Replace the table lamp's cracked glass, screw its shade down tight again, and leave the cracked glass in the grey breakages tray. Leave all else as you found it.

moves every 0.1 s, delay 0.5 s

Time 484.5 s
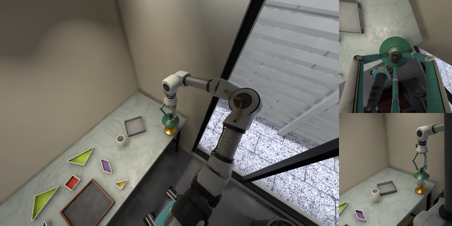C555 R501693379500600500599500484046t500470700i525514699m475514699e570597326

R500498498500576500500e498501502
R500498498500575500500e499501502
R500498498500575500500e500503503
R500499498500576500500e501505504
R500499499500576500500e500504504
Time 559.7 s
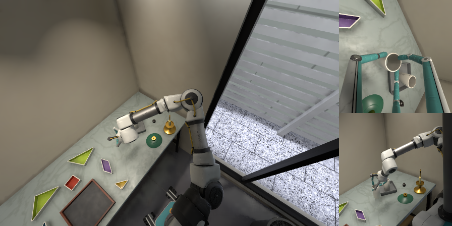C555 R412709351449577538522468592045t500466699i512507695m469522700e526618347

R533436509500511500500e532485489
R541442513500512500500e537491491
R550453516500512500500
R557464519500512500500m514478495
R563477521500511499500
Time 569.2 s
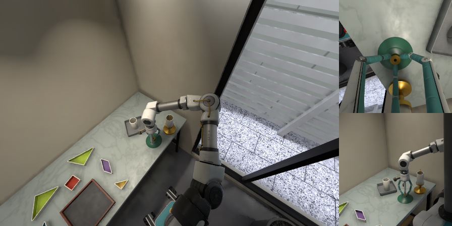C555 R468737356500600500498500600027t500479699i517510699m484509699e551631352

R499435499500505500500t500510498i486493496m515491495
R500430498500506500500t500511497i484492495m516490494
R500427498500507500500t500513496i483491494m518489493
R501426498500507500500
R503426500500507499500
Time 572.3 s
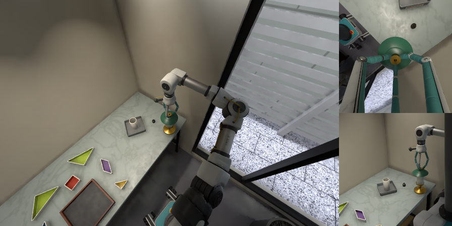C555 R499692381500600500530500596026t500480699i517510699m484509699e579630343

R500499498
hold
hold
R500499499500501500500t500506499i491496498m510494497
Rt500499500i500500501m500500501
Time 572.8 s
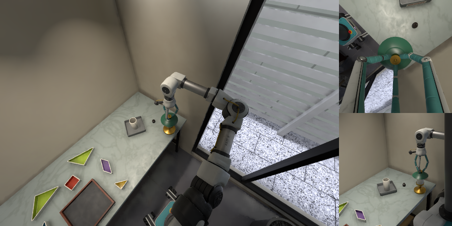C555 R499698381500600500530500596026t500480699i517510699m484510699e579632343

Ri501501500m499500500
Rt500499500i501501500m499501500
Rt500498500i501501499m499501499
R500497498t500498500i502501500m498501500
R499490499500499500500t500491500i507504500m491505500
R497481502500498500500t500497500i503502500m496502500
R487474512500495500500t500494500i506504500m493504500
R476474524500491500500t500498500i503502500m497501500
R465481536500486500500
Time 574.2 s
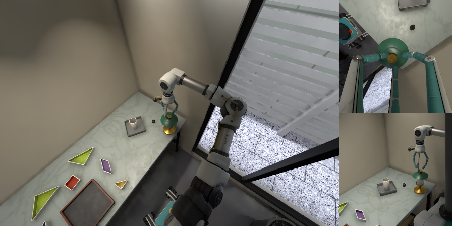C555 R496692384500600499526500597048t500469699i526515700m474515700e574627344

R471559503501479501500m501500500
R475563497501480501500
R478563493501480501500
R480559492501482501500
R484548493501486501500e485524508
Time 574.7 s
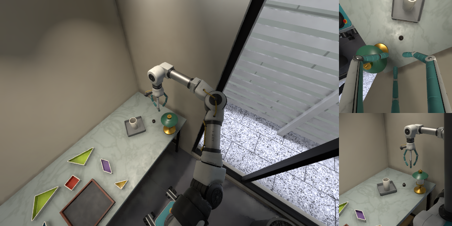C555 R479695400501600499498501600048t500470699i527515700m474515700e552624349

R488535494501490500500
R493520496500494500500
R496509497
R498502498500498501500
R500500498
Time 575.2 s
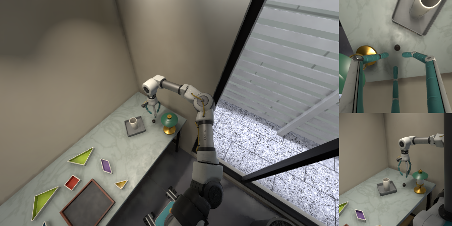C555 R468720401500600499471501596047t500470699i526515700m474515700e543632353

R500499498
hold
hold
R500505498
R500512498
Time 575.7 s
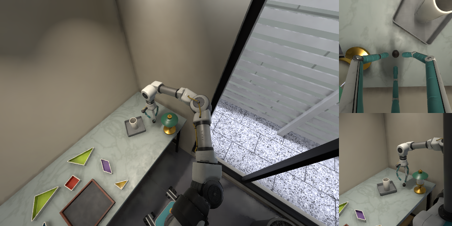C555 R465729399500600500462501592047t500470699i526515700m474515700e540636354

R500522498
R499528498e490508503
R500528498
R500523499t500502500i497499500m502498500
R500514499501501500500t500504500i495498500m504497500
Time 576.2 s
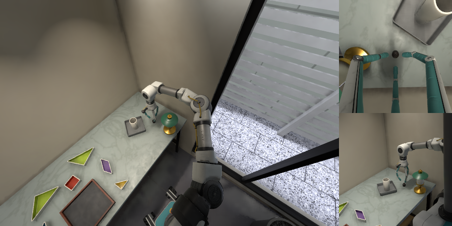C555 R465730399500600500461500592047t500470699i526515700m474515700e541636354

Rt500504500i495497500m504497500
Rt500504500i496497500m505498500
R500499498500500500500t500504500i496497500m505498500
Rt500504500i496497500m505498500
Rt500504500i495498500m504497500
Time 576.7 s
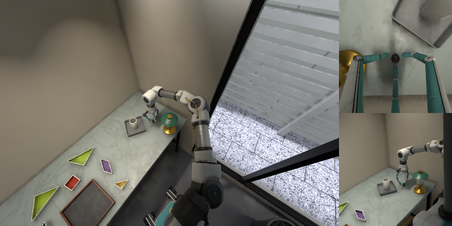C555 R465741399500600500461500592044t500471699i524514700m476514700e538639355

Rt500504500i495498500m504497500
Rt500504500i495498500m504497500
Rt500500501i500500499m501500500
Rt500504498i493496497m507496497
Rt500510496i486492494m514492494
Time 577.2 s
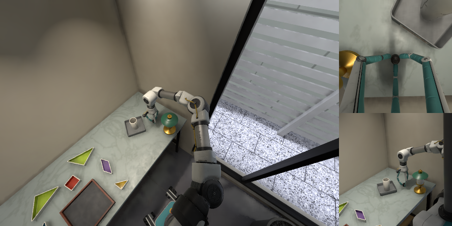C555 R465742399500600500462500592028t500478699i517509700m483510700e538639355

Rt500514495i481490493m519490492
R501497498m518490493
R501490498
R502481496t500512497
R504467492
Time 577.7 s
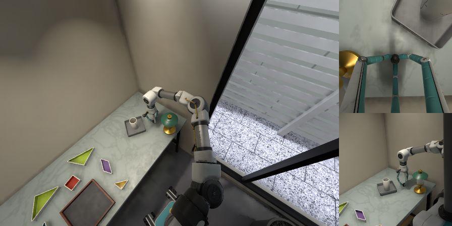C555 R465742399500600500462500592023t500481699i515508699m485509700e538639355

R508455487500499500500
R512445482
R514440479
R514437478
R514436477e524480490
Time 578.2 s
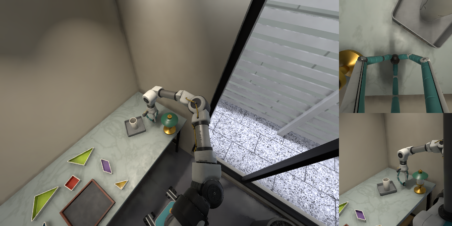C555 R466739399500600500462500592021t500482698i514508699m485508699e539638354

R514436477e523482490
R515436477e522484490
R517437477500499499500
R521439478i482492494m518489493
R532448480
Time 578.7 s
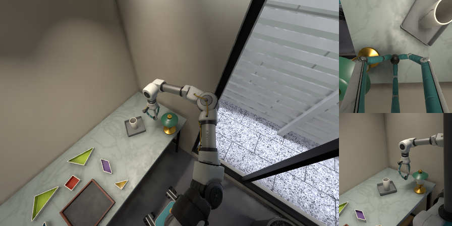C555 R470717392500600500461500592021t500482699i514508699m485508699e548628351

R544460484
R553475489
R555487493
R545496496
R533502497
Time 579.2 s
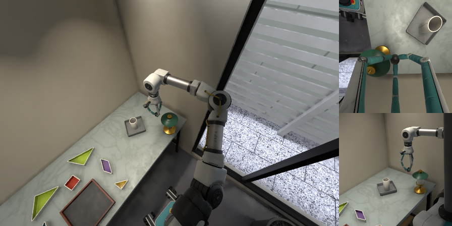C555 R477693384500600501460499592021t500482699i514508699m485508699e557621347

R518504497499499499500
R509505498
R503504498
R501503498
hold
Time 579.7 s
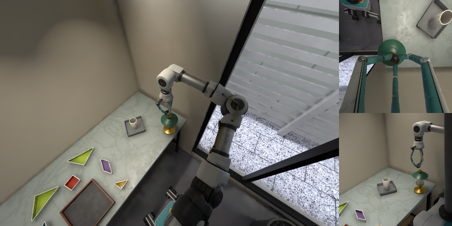C555 R495685381499600500460499592021t500482699i514508699m485508699e574623342

R500500498
hold
hold
hold
R499501498
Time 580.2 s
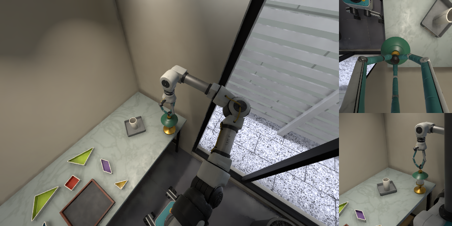C555 R499687381500600499460501591021t500482699i514508699m485508699e578626341

R499503498
R499505498
R499505499
R500505499i482492494m518491493
R500505499
hold
R500501498
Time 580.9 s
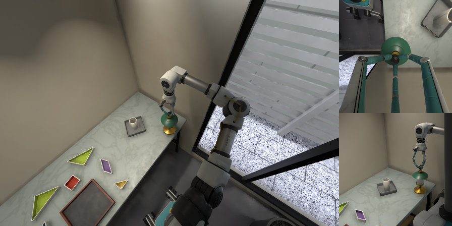C555 R499688381500600499460501591021t500482699i514508699m485508699e578626342

hold
hold
R500502498t500512496i480491492m520488492
R500504498501504500500t500513495i479490491m522488491
R500504499501523500500t500514495i478490491e502505501
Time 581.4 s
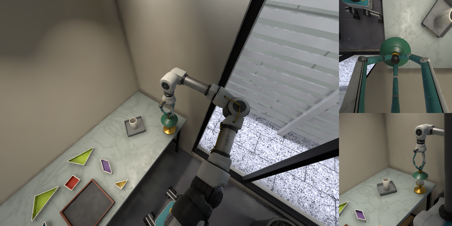C555 R499691381500600499460501591021t500482699i514508699m485509699e578627342

R500502499500544500500e501504501
R501500499500561500500
R501500499500569500500
R501500499500573500500
R501500499500574500500e501498499
R501500499500574500500
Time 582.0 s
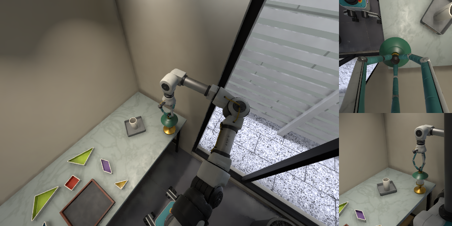C555 R499692381500600500471500596021t500483698i514508699m485509699e579628342

R501499498500574500500
R501499498500574500500
R501499498500574500500
R501499498500574500500t500513496i478492492m521487491e500496498
R500499498500574500500
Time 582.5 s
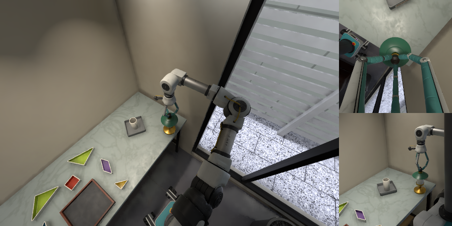C555 R499692381500600500561500579021t500483698i514508699m485509699e579626342

R500499498500574500500
R500499498500574500500e500496498
R500499498501574500500
R500499498501574500500
R500499498500574500500
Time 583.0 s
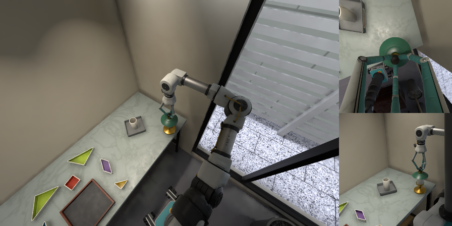C555 R499692381500600500599500490021t500482698i514508699m485509699e578624340

R500499498500574500500e499493497
R500499498500574500500
R499499498500574500500
R499499498501574500500
R499499498501574500500e497489495
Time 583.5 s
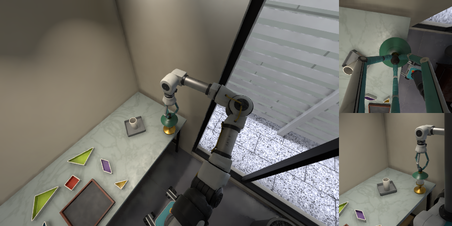C555 R499692381500600500544500410021t500483698i513509699m485509699e578621339

R499499499500574500500
R499499499500574500500
R499499499500574500500
R500499499500570500500t500510497i483493494m517491494e494486494
R500499499500551500500t500503499i494498498m506497498
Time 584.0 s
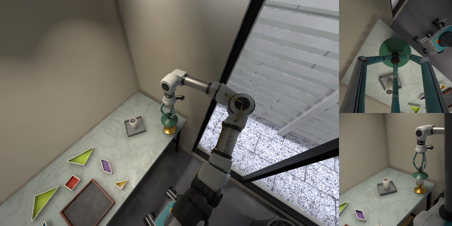C555 R499692381500600500447500415021t500483698i513508699m485509699e577616337

R500499499500525500500t500499500i501500500m499500500
R500499499500489500500t500499500i501501500m499500500
R500499499501458500500t500498500i501501500m498500500
R500499499501438500500t500498500i501501500m498501500e507520510
R500499499500429500500t500495500i505503500m495503500
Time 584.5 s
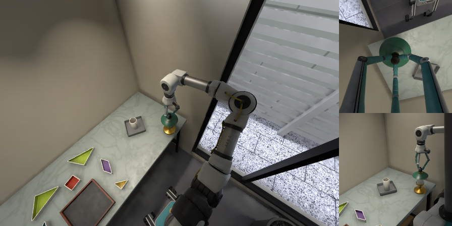C555 R499692381500600500400500499021t500482698i514508699m485509699e575609334

R500499499500426500500i506503500
R501498498500425500500t500497501m497502500
R500498498500424500500
R500498498501424500500e504517507
R500499499501424500500
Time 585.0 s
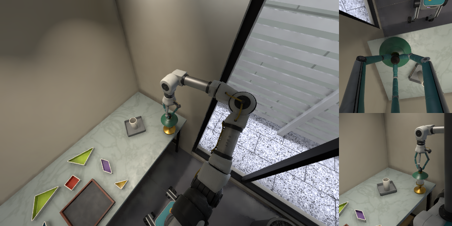C555 R499693381500600500405500468028t500479698i516510699m482510699e575610335

R500499498501425500500
R500499498500425500500
R500498498500425500500e502514506
R501499498500424500500
R500499499500424500500
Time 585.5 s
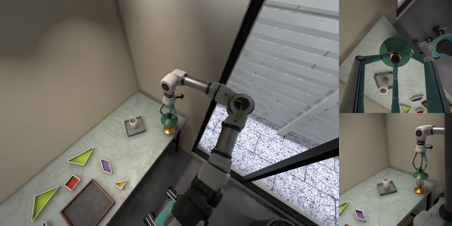C555 R499692381500600500479500402038t500475699i522513699m478512700e577617337

R500498498501424500500
R500498498501425500500
R500498499500425500500e502511504
R500498499500424500500
R500499499500424500500
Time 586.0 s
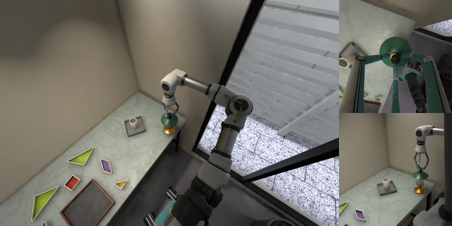C555 R499693381500600500574500432038t500475699i522513699m478512700e578622339

R500499498500424500500
R500499498500425500500e501511504
R500499498500425500500
R500499499500424500500
R500498499500424500500
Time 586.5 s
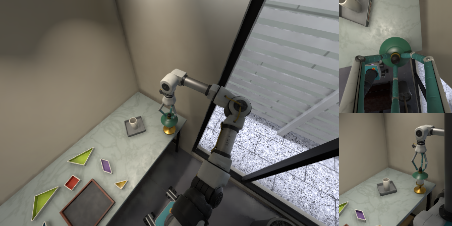C555 R499692381500600500596500530038t500475699i522513699m478512700e578625341

R500498499500424500500
R500498498500428500500t500502500i498498500m503499500
R500499498500448500500t500508500i493496500m508496500
Rt500512500i490494500m511494500
R500499498500488500500t500502499i497498499m503498499
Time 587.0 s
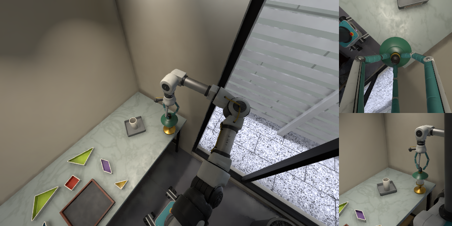C555 R499693381500600500523500597038t500475699i522513699m478512700e579628342

Rt500506497i491494496m509495496
R500499499500498500500t500513495i483489493m517490493
Rt500516495i480487492m520489492
hold
hold
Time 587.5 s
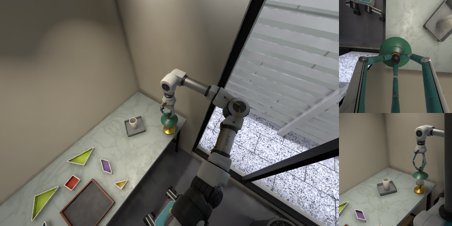C555 R499692381500600500450500587024t500482700i516510700m485509700e579629342

R500498498500523500500e501504501
R500498498500546500500i482487492
R500498498500565500500
R500498498500572500500
R500498498500575500500i481489493m517487493e500498499
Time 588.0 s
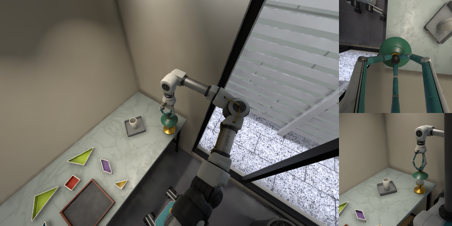C555 R499693381500600500448500585021t500483698i515509699m486508699e579629342

R499498498501576500500
R499498498501576500500
R499498498500576500500
R499498498500575500500e499496499
R499498499500576500500
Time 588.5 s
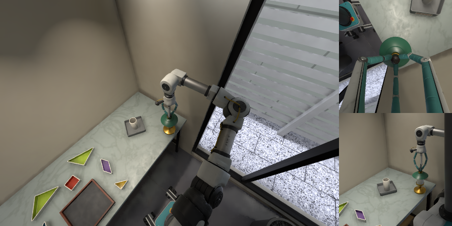C555 R499693381500600499513501599021t500483698i515508699m487509699e579628342

R499498499500576500500
R499498499500576500500
R499498499500576500500e500496498
R499498499500576500500
R499498499501576500500i481487492m517486492
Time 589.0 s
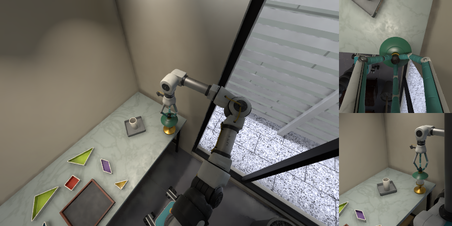C555 R499693380500600500592500539021t500483698i515509699m486509699e578625341

R500498499501576500500
R500498499501575500500e499493497
R500498499500575500500
R500498499500576500500
R500498499500576500500
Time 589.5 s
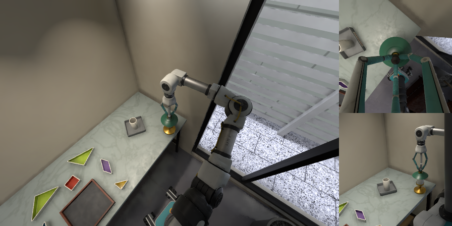C555 R499693380500600499580500440021t500483698i515509699m486509699e578623340

R499498499500576500500e497491497
R500498499500576500500
R500498499500576500500
R500498499500576500500
R500498499500576500500
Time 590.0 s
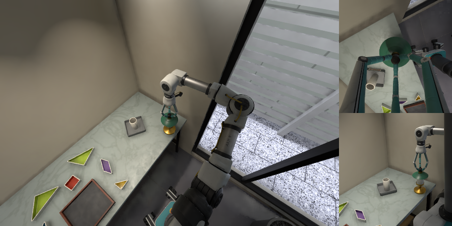C555 R499693380500600500489500401021t500483698i515509699m486509699e578618338

R500498499500572500500t500511497i485491495m512489495e494486494
R500498498500552500500t500504499i495497498m504496498
R500498498500525500500t500499500i500501500m500501500
R500498498500489500500i501501500m499501500
R500498498500458500500t500499500i501501500m499501500
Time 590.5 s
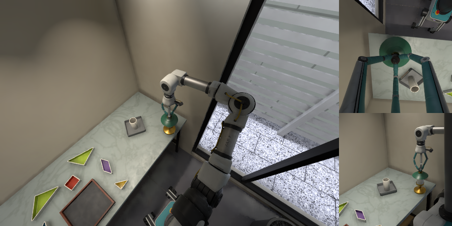C555 R499693381500600500408500460021t500483698i515508699m487509699e576613336

R500499498500438500500t500498500i502501500m498501500
R500499499500429500500t500496500i505502500m495503500e507521510
R500499499501426500500t500495500m495502500
R500499498501425500500t500497500i503502500m496502500
R500499498500425500500m498501500
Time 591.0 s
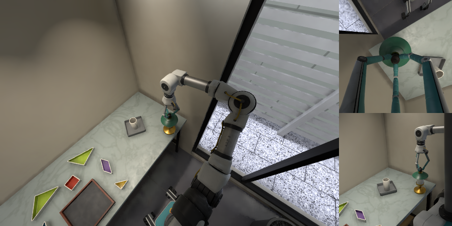C555 R499693381500600500400500502025t500480699i517510699m485510699e574609334

R500498498500425500500
R500498499500424500500m499500500e503517507
R500499498500424500500
R500499499501424500500
R500499498501425500500
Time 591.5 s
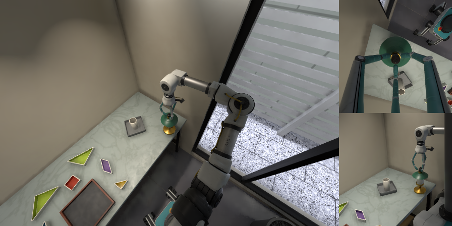C555 R498693381500600500442500419037t500475699i522512699m479513699e576615337

R500498498501425500500
R500498498500424500500e502513505
R500498498500424500500
R500499499500424500500
R500499499500425500500
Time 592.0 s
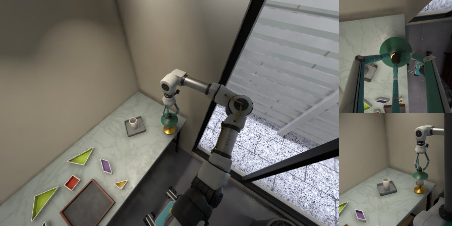C555 R499693381500600500541500409037t500475699i522512699m478513699e578620339

R500499498500425500500
R500498498500424500500e501510504
R500498498500424500500
R501499498500424500500
R500499498500425500500
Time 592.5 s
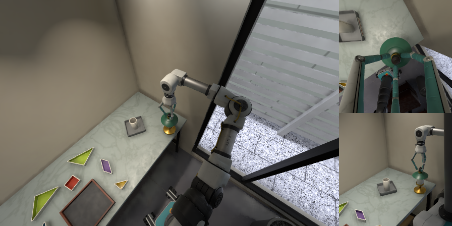C555 R499693381500600500599500489037t500475699i522512699m478513699e578624340

R500498498500424500500
R500498498500424500500e501509503
R500499499500424500500
R500499499500428500500t500501500i498499500m502499500
R500499499500448500500t500507500i493496500m506496500
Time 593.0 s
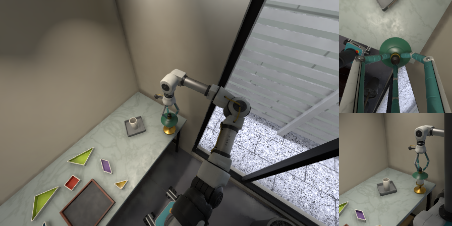C555 R499693381500600500560500580037t500475699i522512699m478513699e578626341

Rt500511500i490494500m509494500
R500498498500488500500t500510500i491495500m509495500
Rt500502499i497498498m504498498
Rt500506496i491494495m511494495
Rt500511495i485491493m517490493
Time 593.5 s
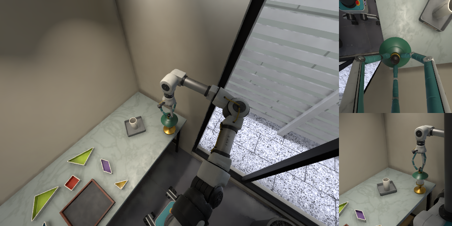C555 R499693381500600500463500593035t500476699i521512699m479512699e579629342

Rm515491494
Rt500509498i490494496m511493496
hold
hold
hold
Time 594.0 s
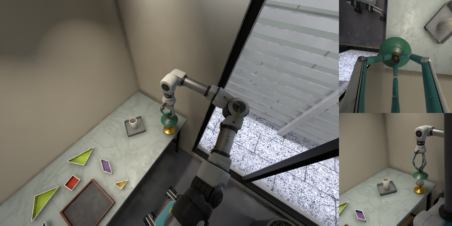C555 R499693381500600500448500585022t500481698i514508699m485509699e579629342

hold
hold
R500497498
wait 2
R500497498500523500500
R500497498500546500500e501501500
R499497498500564500500i490493496m510491495
R499497498500572500500
R499497498501574500500
R499497497501575500500t500509497i489493496m512490495e501496498
R499497497501575500500t500511496i487491495m515489494
R499497498500576500500t500513496i485490494m517488493
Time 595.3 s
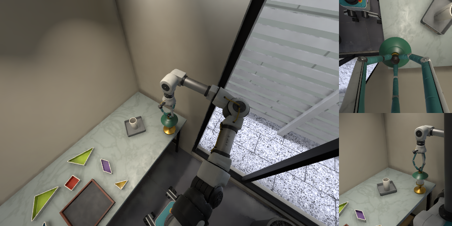C555 R499693381500600500474500596022t500482699i514508698m485509699e579629342

R499497498500576500500t500513496i484489494m518487493e500497499
R499497498500576500500i484489493
R499497498500576500500
R499497498501576500500
R499497498501576500500e499495498
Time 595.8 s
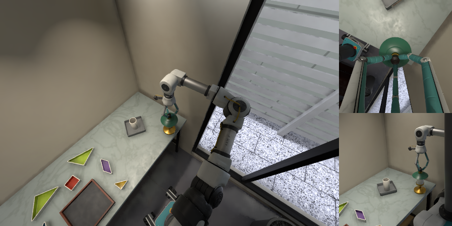C555 R498693380500600500568500573022t500482698i514508698m484509699e578627341

R499497498501576500500
R499497498500575501500
R498497498500575501500m516486492
R499497499500576500500e499493497
R499497499500576500500
